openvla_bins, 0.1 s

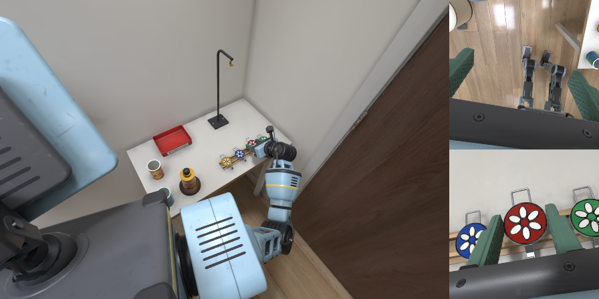R 135 -27 959, -46 -18 87, 83 -45 34, 49. L -616 -67 421, -2 58 81, 94 -26 21, 110. Base. Camera 808, 2 -58 -81

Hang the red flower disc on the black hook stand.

126 119 116 138 122 133 98 128 128 128 128 128 128 255 128 128 128
